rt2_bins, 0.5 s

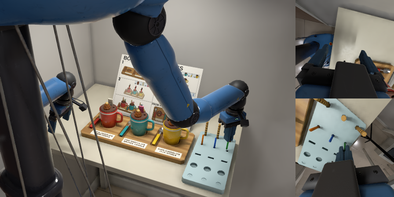R 569 -326 92, 1 0 -100, 84 -54 1, 6. L 217 293 102, -7 27 -96, 97 24 0, 94. Base. Camera -432 -582 843, 72 47 -51, 56 -83 3

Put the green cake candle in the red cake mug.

0 137 189 150 128 128 128 238 128 128 128 128 128 128 1 128 128 128
